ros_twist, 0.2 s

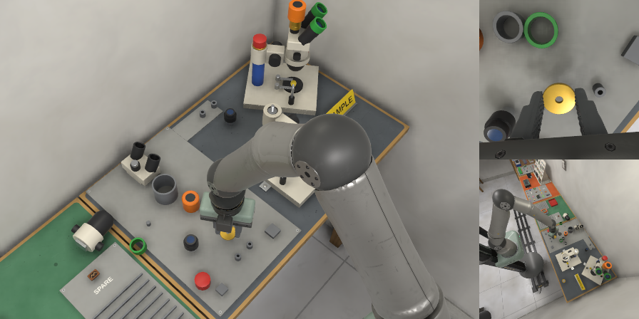R 484 -21 48, 0 0 -100, -85 -53 0, 34. Base. Camera 113 361 1118, 37 -42 -83, -74 -67 1

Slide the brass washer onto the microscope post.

twist: {linear: {x: 0.068, y: -0.170, z: 0.152}, angular: {x: 0.00, y: 0.00, z: 0.48}}
gripper: {position: 0.024}
cmd_vel: {linear: {x: 0.000, y: 0.000}, angular: {z: 0.00}}
